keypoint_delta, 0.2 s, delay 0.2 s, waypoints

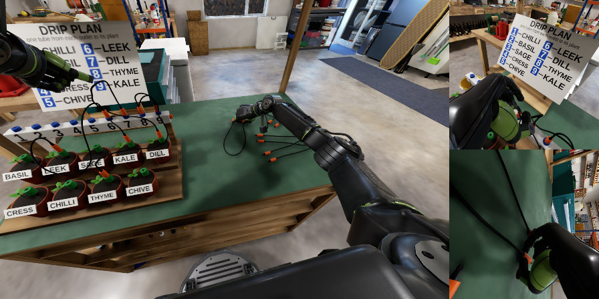R 99 490 639, 8 84 53, -99 -1 17, 0, tips 17 35 106, 20 57 107, 7 44 63, -10 42 57, -22 42 51. L -361 167 397, 27 72 64, 92 0 -38, 11, tips 17 -29 106, 17 -65 107, 6 -44 74, -10 -40 66, -22 -39 60. Base. Camera 491, 0 74 67, 100 0 0

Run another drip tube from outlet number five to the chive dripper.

R499490501498500499506500497t503514493i501487492m500501499r500501499l501499500 L500500500509500496492500504t499506500i499494500m500500500r500500500l500501500 B500500500
